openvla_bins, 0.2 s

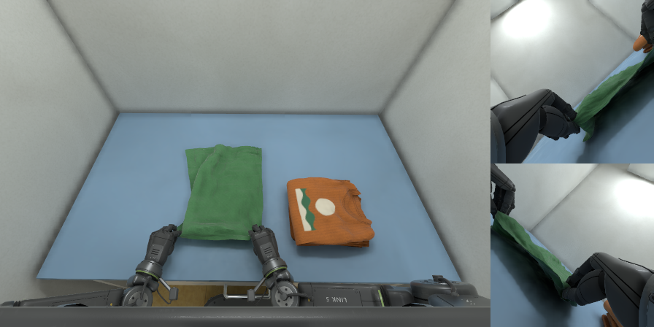R 22 212 659, -23 -8 97, -25 -96 -13, 0, tips 12 32 105, 18 43 106, 4 42 106, -10 38 102, -23 40 92. L -206 211 659, 14 -10 99, -16 98 12, 0, tips 10 -35 105, 21 -39 104, 2 -43 106, -11 -38 103, -23 -39 92. Base. Head 0 54. Camera 1499, 0 -58 -81

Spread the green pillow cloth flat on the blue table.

127 139 125 126 129 127 0 128 128 128 128 128 128 128 128 128 128 128 128 128 128 128 128 139 125 126 128 128 0 128 128 128 128 128 128 128 128 128 128 128 128 128 128 128 128 128 128 128 128
